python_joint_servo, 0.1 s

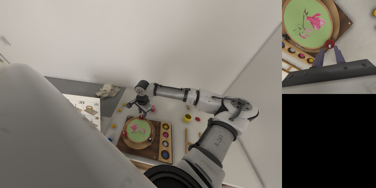R joints 19 98 -92 123 95 -84 -64, 538 271 120, 1 -1 -100, 21 98 -1, 33. Torso joints 651. Base. Camera 236 51 648, 58 45 -68, 61 -79 0
arm.servo_j([0.331, 1.710, -1.611, 2.154, 1.658, -1.473, -1.117])
arm.gripper.move(0.033)
torso.move(0.651)
base.move(0.000, 0.000, 0.000)

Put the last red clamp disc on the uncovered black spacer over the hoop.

arm.servo_j([0.431, 1.731, -1.589, 2.148, 1.687, -1.480, -1.206])
arm.gripper.move(0.039)
